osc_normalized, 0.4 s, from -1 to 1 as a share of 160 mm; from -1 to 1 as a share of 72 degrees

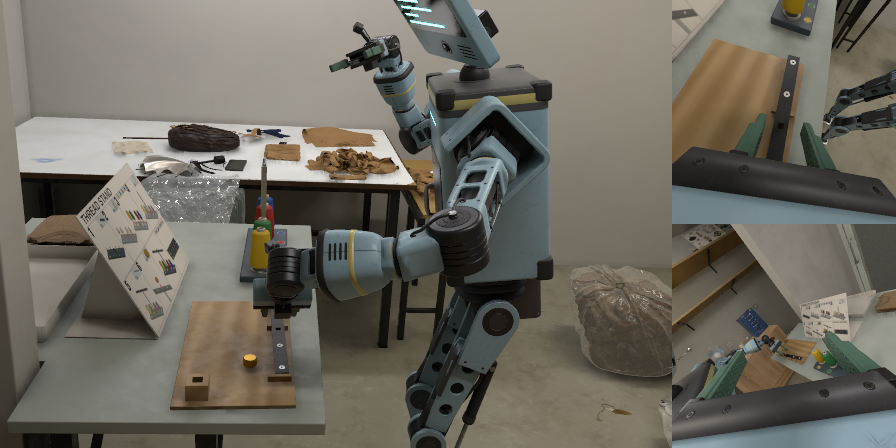R 325 -305 510, 48 87 -13, 77 -49 -41, 110. L 420 397 77, 13 -68 -72, -98 -19 0, 48. Base. Camera 267 1682 724, 3 -94 -33, -100 -5 5

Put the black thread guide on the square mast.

[0.000, 0.000, 0.000, 0.000, 0.000, 0.000, -1.00, 0.004, -0.019, -0.085, 0.000, 0.000, 0.000, 0.12, 0.000, 0.000, 0.000]
